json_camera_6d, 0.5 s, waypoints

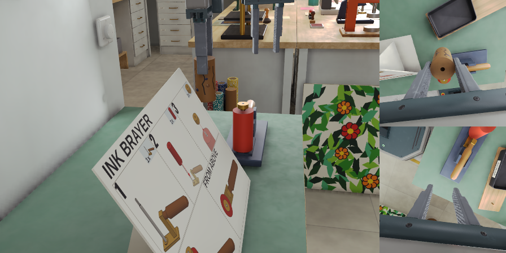R 207 -213 1074, 4 92 39, -100 7 -6, 46. L 37 -144 937, 6 92 40, 24 -40 89, 49. Base. Camera 481, -4 -91 -40
{"right": {"position": [0.207, -0.213, 1.074], "rotation": [0.081, 0.388, -0.918, -0.996, 0.072, -0.057], "gripper": 0.046}, "left": {"position": [0.037, -0.144, 0.937], "rotation": [-0.970, -0.045, 0.239, 0.237, -0.399, 0.886], "gripper": 0.049}, "base": [0.000, 0.000, 0.000]}

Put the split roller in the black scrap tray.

{"right": {"position": [0.213, -0.221, 1.085], "rotation": [0.081, 0.393, -0.916, -0.995, 0.078, -0.054], "gripper": 0.046}, "left": {"position": [-0.044, -0.111, 1.027], "rotation": [-0.970, -0.055, 0.235, 0.237, -0.400, 0.885], "gripper": 0.039}, "base": [0.000, 0.000, 0.000]}
